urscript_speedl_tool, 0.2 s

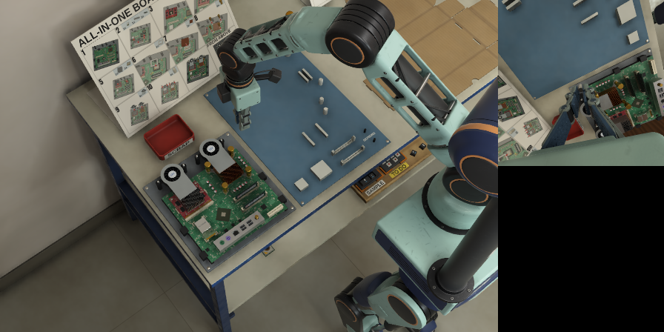R -41 1406 867, 1 100 0, 43 0 -90, 10. Base. Camera 1521, -2 88 47, 100 2 0

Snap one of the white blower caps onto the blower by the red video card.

speedl(in_tool([-0.228, 0.025, -0.001, 0.00, 0.00, 0.00]), a=5)
rq_move(255)
set_base([0.000, 0.000, 0.00])
